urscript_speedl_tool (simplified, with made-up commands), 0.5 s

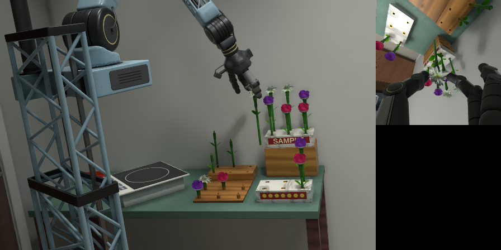R 213 299 1832, 39 90 21, -27 -11 96, 41, tips 0 -33 176, 30 100 174, 0 30 178, -30 101 174. Camera 666, -3 21 98, 99 13 0

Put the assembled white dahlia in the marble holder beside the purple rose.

speedl(in_tool([-0.013, -0.061, -0.006, 0.29, -0.07, 0.64]), a=5)
rq_move(212)
set_thumb([0.000, 0.000, 0.000])
set_index([0.000, 0.000, 0.000])
set_middle([0.000, 0.000, 0.000])
set_ring([0.000, 0.000, 0.000])
